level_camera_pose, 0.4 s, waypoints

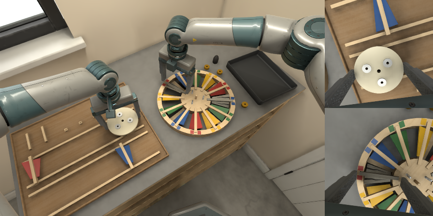R 37 633 492, 0 100 0, 82 0 -58, 111. L -177 649 332, 0 100 0, -93 0 -38, 120. Base. Camera 1549, -3 86 51, 100 3 0
R509658373500600500582500442111 L456662333500600500407500462120 B500500500

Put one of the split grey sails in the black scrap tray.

R509663373500600500582500442111 L456664333500600500407500462110
